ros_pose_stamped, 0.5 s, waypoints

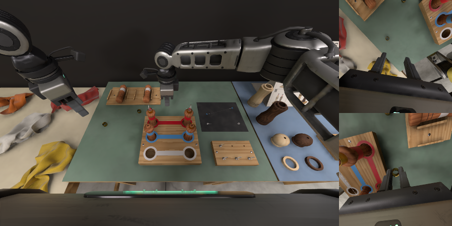R 453 11 94, 0 0 -100, 100 3 0, 19. L 340 290 196, 0 0 -100, -77 -64 0, 50. Base. Head 0 55. Camera 112 0 486, 57 0 -82, 0 -100 0
right_pose: {position: {x: 0.4526, y: 0.0112, z: 0.0943}, orientation: {x: -0.698, y: -0.716, z: 0.000, w: 0.002}}
right_gripper: {position: 0.0187}
left_pose: {position: {x: 0.3402, y: 0.2902, z: 0.1964}, orientation: {x: -0.906, y: 0.422, z: -0.001, w: 0.000}}
left_gripper: {position: 0.0498}
base: {forward: 0.0000, left: 0.0000, turn_left: 0.000}
head: {pan: 0.001, tilt: 0.959}

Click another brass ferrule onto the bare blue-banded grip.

right_pose: {position: {x: 0.3760, y: 0.0455, z: 0.1912}, orientation: {x: -0.613, y: -0.790, z: 0.000, w: 0.001}}
right_gripper: {position: 0.0000}
left_pose: {position: {x: 0.3400, y: 0.2901, z: 0.1966}, orientation: {x: -0.906, y: 0.422, z: -0.001, w: 0.000}}
